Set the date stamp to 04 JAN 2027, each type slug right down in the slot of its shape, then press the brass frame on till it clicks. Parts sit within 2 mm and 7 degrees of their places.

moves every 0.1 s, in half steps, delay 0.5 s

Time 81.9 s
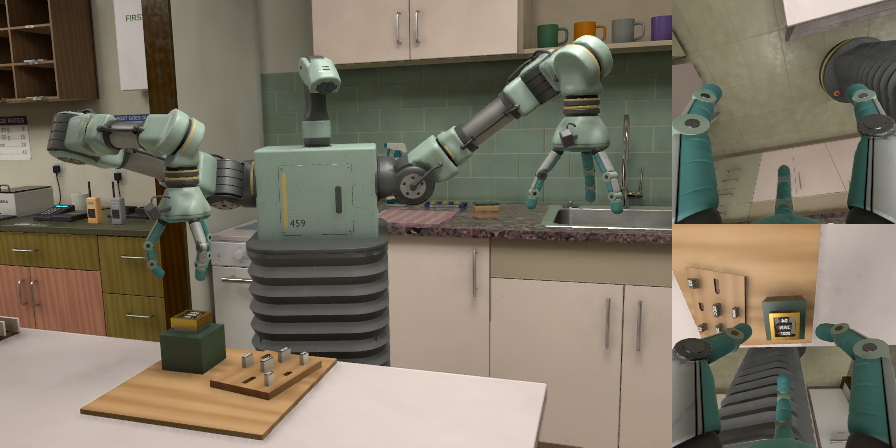C510 R430568552499600498439501580081t500451647i542524647m458524647e372509592 L605543551500600500400500506142t500582647i571459647m429459647e612486621

done
